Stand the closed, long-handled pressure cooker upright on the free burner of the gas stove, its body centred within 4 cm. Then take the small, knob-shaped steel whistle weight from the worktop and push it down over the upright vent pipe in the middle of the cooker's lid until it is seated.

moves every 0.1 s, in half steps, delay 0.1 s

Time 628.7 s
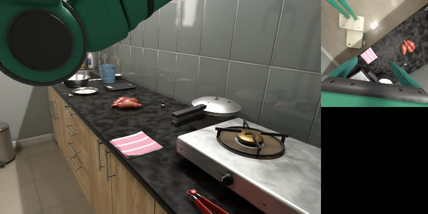C519 R457493453500600500516500599128e529454397

hold
R506504501500498500500
R515510500501494498494
R533524500502490496500
R551538499503484495491
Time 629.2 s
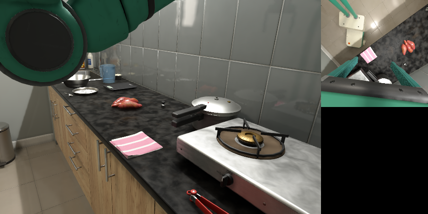C519 R459494454501600500513499599122e530455397

R571550499501478494500
R583558501502472492494
R590564502502470490500e549540456
R590566500502470490494e545516441
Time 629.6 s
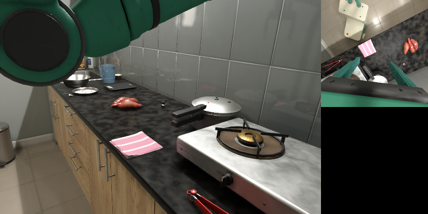C519 R475506454506600503495498600111e538464392

R592564501502470490500e540512437
R591564502502470490494e541530444
R590564502504470491500
R590564502504468491495e538544447
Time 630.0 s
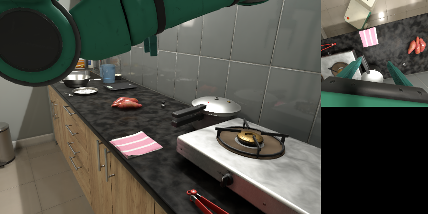C519 R497522454512599507470497595099e550472377

R591564502502470490500e532534444
R590566502502470490495e529538447
R588566501502470490500
R587568502502472492496
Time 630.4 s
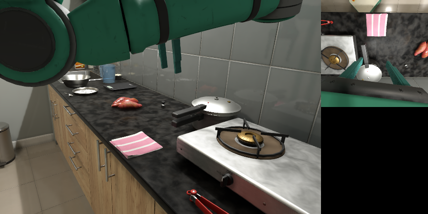C519 R515535454516598511451498587089e555478368

R582574503503476493500
R576580502503480493500
R562578500503484495500
R547574499502490496500
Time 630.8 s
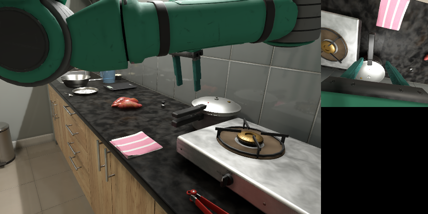C519 R532551455518597516436500577085e560490358

R533558500502494496500
R520538500
R507520499
hold
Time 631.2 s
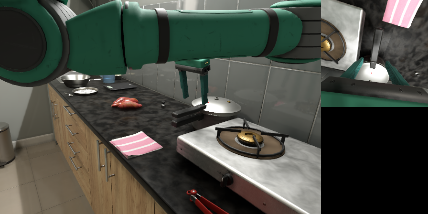C519 R538563455519597517433500574085e562497354

R500500500
hold
hold
hold
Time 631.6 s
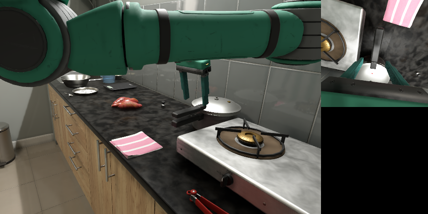C519 R539563455520597517433500575085e562498353

hold
R494500504
R490498507
hold
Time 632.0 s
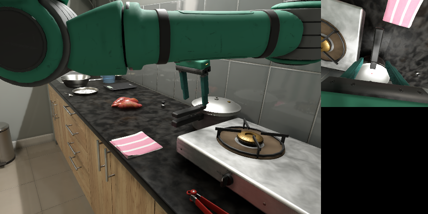C519 R537563455519597518433500574085e562497353

hold
R504500495
R506500496500500500494
R504508500e501512498
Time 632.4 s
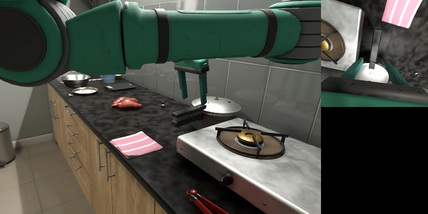C519 R537563455520597517433500574085e562497354

R504518502500500500488
R505536503
R508554506
R510568511
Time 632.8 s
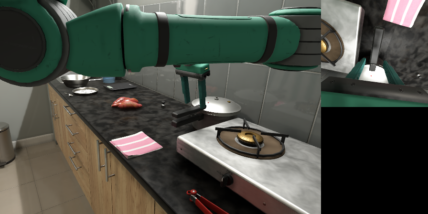C519 R539569456519597517433500574067e562500354

R514576513
R516578514
R516576514e497550507
R514566513
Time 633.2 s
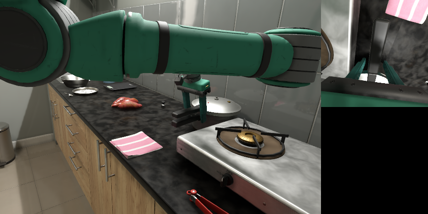C519 R542585459519597517433500574067e562509355

R513552510
R509536509500500500500
R506524507
R503512503
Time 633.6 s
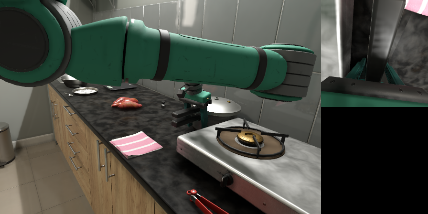C519 R544596461519597517433500574067e561516357

hold
R501500498
hold
hold
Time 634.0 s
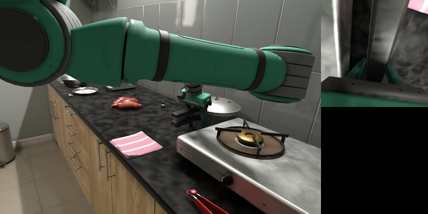C519 R544597461519597517433500574067e561517357

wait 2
R503498497
hold
R503500499
hold
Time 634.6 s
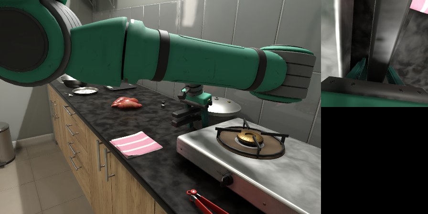C519 R545596461519597517433500574067e561517357

hold
R500500500500500500460
R500500500500500500460
R500500500500500500460
R500500500500500500490
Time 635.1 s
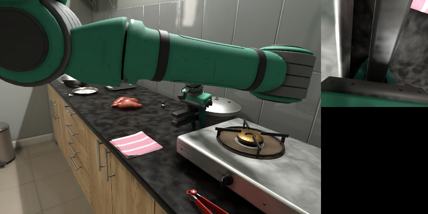C519 R545597461519597517433500574031e561517357

R500498500500500500490
R500494500501500498490
R500488500504500495500
R500474500508498493500
R499458502509498489500
R496446498509500491500
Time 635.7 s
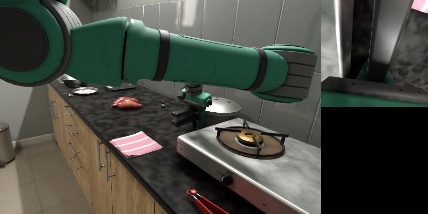C519 R545595460521596519433500574032e561516356

R492432494
R493440492e504478491
R495460497e501490494
R498478499e502494496
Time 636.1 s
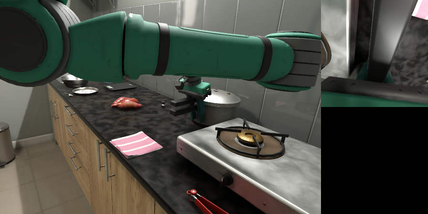C519 R543584459523595521433500574032e562511354

Re502494496
hold
hold
R498482499
R497466497506500492500
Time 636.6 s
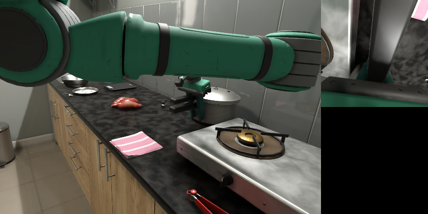C519 R543583459522595520433500574032e562510354

R494444495
R489424491
R485406484
R487394476
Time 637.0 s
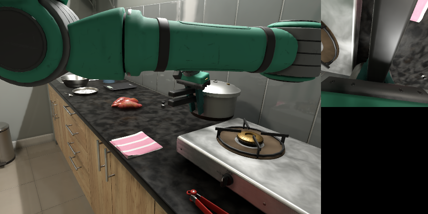C519 R541573458523595521433500574032e562504354

R494400455
R505416432
R519446412e505484408
R525472402e504502392
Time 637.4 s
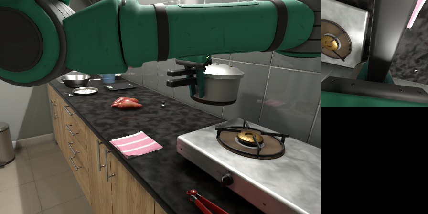C519 R539554448524595521433500574032e563492345

R531490395e499506383
R533496394e492504379
R534498392e484508376
R533496394e475510376
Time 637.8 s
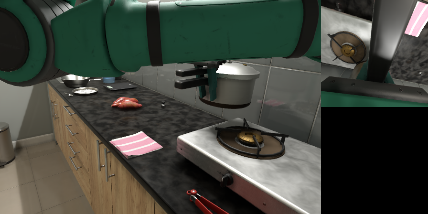C519 R545552426524595522433500574032e563494321

R533496394e468510378
R532498396
R531500400504504495500
R528508410
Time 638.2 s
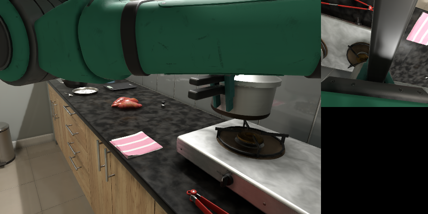C519 R552553404523595522432500574032e556497294

R520524437
R511536467
R504532491
R501518498
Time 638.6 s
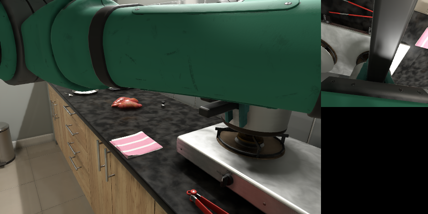C519 R556559389524595521434500575032e549503279

R500508500
R500504500
hold
hold
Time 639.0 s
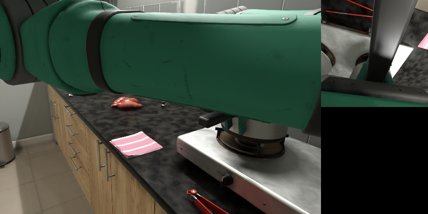C519 R557563389525594522434500575032e548506277

R498494499503500497500
hold
R500494500
hold
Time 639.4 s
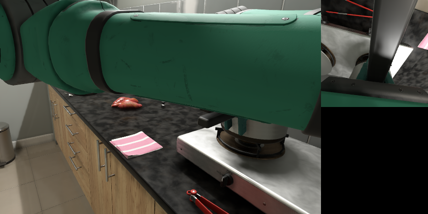C519 R556563389525594522434500575032e548505277

R498494499
hold
hold
hold
R502494501503500497528
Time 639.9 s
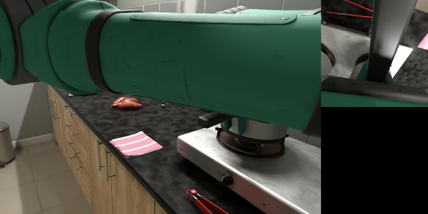C519 R556563389525594522434500575032e548505277

R502500501500500500500
hold
hold
hold
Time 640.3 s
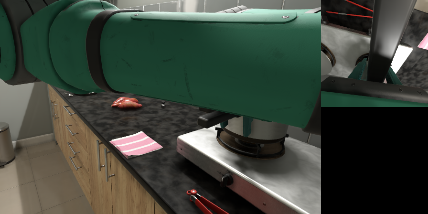C519 R556563389525594522434500575060e548505277

hold
R498492499
R496482498
R491460491
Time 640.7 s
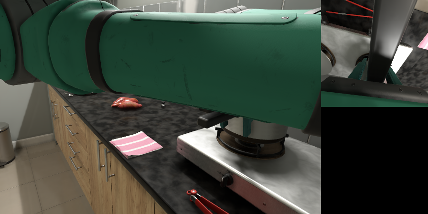C519 R556562389525594522434500575060e548505277

R483436484
R477416478499500502500
R473406477
R473400477e483440485
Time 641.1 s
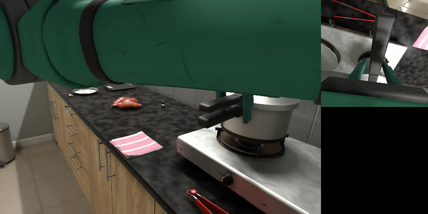C519 R553549386525594522434500575060e546496275

R472400480
R467408505500498500500
R463420538
R463450580501496498500
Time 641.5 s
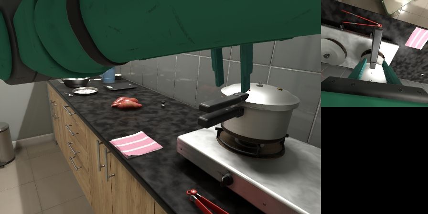C519 R546528383525594522433500575060e543482274

R466480612503494499500
R468496626503494499500
R467500626503494497500
R467502626503494497500
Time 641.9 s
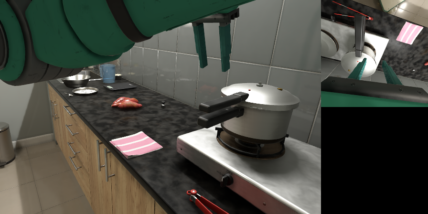C519 R539522404525594524431500572060e551470297

R467506626505494498500
R467512626505494498500e517494631
R469516625505494498500e522532640
R468520626503494497500e515542641
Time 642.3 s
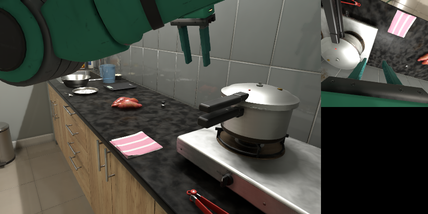C519 R531523431526593527428500569060e556465326

R467524624503494497500e499526632
R466528623503494497500e489514620
R469532620505494498500e481516612
R469532620505494498500e476520610
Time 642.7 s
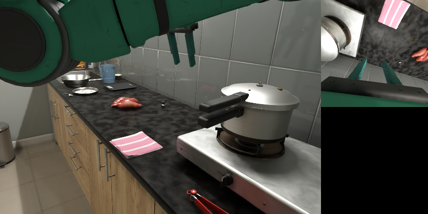C519 R524528458526592529425500566060e557471355

R471532621503494497500e470524607
R471534621503494497500
R471534621505494498500
R471534621506494496500
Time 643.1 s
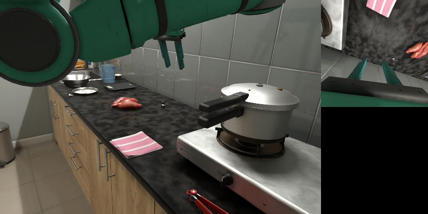C519 R517535484526591532422500563060e550475379

R468534622506494496500
R466534621503494497500
R474536620503494497500
R478540615505494498500
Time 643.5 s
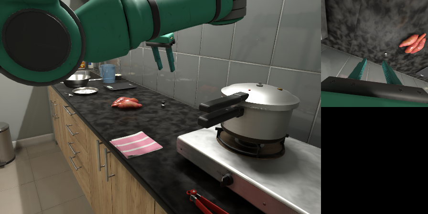C519 R509542510526590535420500560060e538480401

R481544608505496498500
R486554593505496498500
R491566577503496497500
R499574559503498497500e461556537
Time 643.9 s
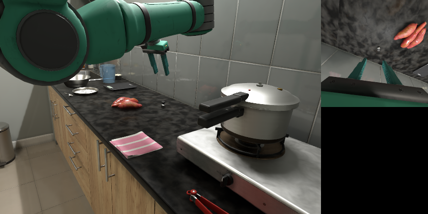C519 R504552533526589537418500557060e524488417

R501578545
R508578530
R511574520
R513572515
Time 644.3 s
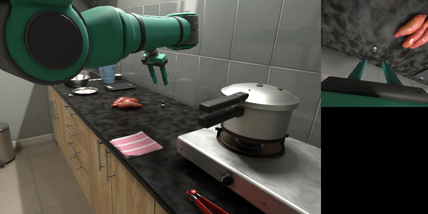C519 R504568544526589538417500556060e516499425

R511566514
R507548510
R506530505
R504514502
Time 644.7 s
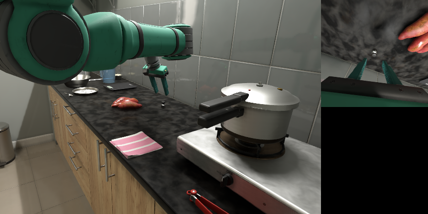C519 R506582547526588539417500556060e513507426

hold
hold
hold
R504508502500500500496
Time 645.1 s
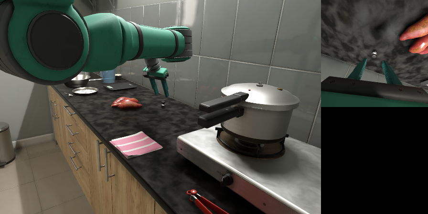C519 R507584547526588539417500556060e513508427

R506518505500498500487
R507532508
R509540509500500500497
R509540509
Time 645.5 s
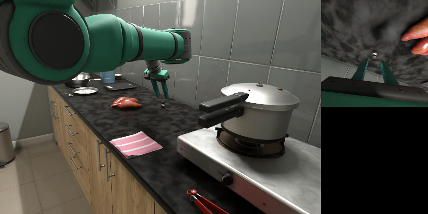C519 R508588548526588539417500555047e512510427

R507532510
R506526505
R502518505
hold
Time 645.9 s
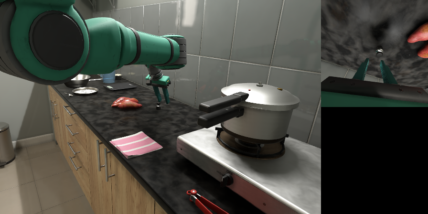C519 R510595550526588539417500556044e509515428

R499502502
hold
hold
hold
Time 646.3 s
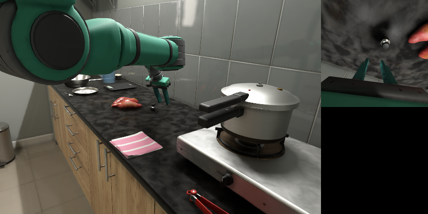C519 R510596550526588539417500556044e508516429

R497490497
R492478494
R492460488
R481450478500500500508
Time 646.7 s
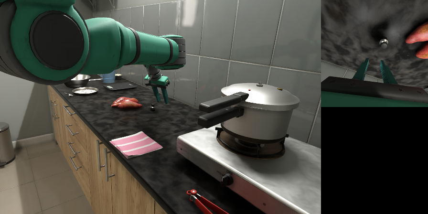C519 R508594550526588539417500555044e509514428

R467458463
R450478451500500500509
R447494447e529494480
R449502452
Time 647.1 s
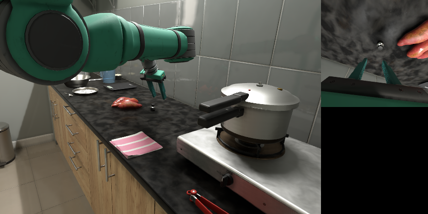C519 R502586542527588539417500556058e516508425

R462504467
R474502479
R487500490
R495500496499500502503
